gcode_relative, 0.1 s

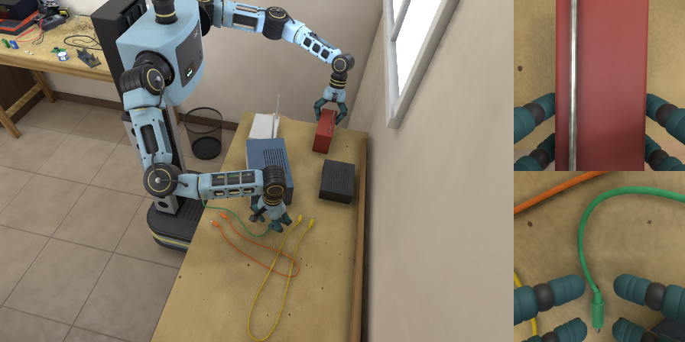R 483 -354 15, 0 0 -100, -87 50 0, 17, tips 19 -17 109, 19 17 109, -19 17 109, -19 -17 109. L 606 133 79, -4 -30 -95, -100 4 3, 55, tips 19 36 126, 19 -35 126, -19 -36 126, -19 36 126. Base. Camera 560 -913 946, -14 63 -77, 97 25 2

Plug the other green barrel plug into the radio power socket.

T1 G91 G1 X0.3 Y0.0 Z-4.8 A0.0 B0.0 C1.8 S17.6
T2 G91 G1 X0.0 Y0.0 Z0.0 A0.0 B0.0 C0.0 S40.3
